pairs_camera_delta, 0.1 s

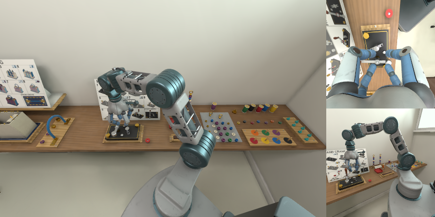R -229 66 745, 0 71 71, -74 47 -48, 42, tips 0 -31 157, 31 0 157, 0 30 157, -31 0 157. Base. Head -43 45. Camera 744, 0 -71 -71

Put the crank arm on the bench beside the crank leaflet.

position x=-39 y=-12 z=+6 rotation rx=+0.0 ry=+0.7 rz=+0.8 grip=+1 thumb thumb_x=+0 thumb_y=+0 thumb_z=+0 index index_x=+0 index_y=+0 index_z=+0 middle middle_x=+0 middle_y=+0 middle_z=+0 ring ring_x=+0 ring_y=+0 ring_z=+0 | base forward=+0 left=+0 turn_left=+0.0
